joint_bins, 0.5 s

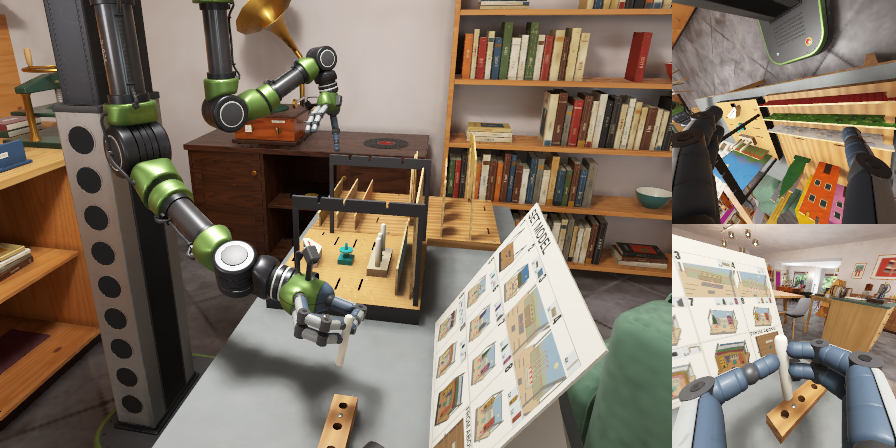R joints 32 -5 75 106 -29 -30, 551 -491 116, 72 -69 -6, -67 -72 20, 7, tips 0 -13 129, 12 11 130, -12 11 130. L joints 47 -7 125 7 -106 -151, 319 379 201, 0 -56 -83, 36 77 -52, 126, tips 0 75 146, 12 -74 147, -12 -75 147. Torso joints 734. Base. Camera 658 -1084 529, -19 91 -38, 98 20 0

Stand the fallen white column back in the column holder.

133 154 57 198 83 67 0 128 128 128 128 128 128 128 128 128 128 128 128 128 128 128 255 128 128 128 128 128 128 128 128 128 128 128 128 128
